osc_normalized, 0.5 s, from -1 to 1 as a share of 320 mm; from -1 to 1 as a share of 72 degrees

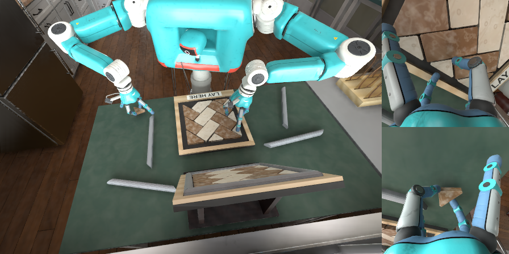R 358 -244 30, 1 7 -100, -99 12 0, 30, tips 0 -21 123, 88 0 115, 0 22 124, -83 0 119. L 319 201 43, 8 -22 -97, 20 -95 23, 37, tips 0 25 123, 95 0 109, 0 -25 124, -94 0 110. Base. Camera 832 152 629, -57 -16 -81, -21 98 -5

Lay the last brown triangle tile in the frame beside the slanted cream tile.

[-0.048, 0.155, 0.093, 0.000, -0.038, 0.075, 0.76, 0.000, 0.001, 0.004, 0.000, 0.000, 0.000, 0.000, 0.000, 0.000, 0.000, 0.000, 0.000, 0.062, 0.274, 0.065, 0.091, -0.006, -0.140, 0.34, 0.000, 0.007, 0.000, 0.000, 0.000, 0.000, 0.000, -0.008, 0.000, -0.003, 0.000, -0.003, 0.000, 0.000, 0.000]
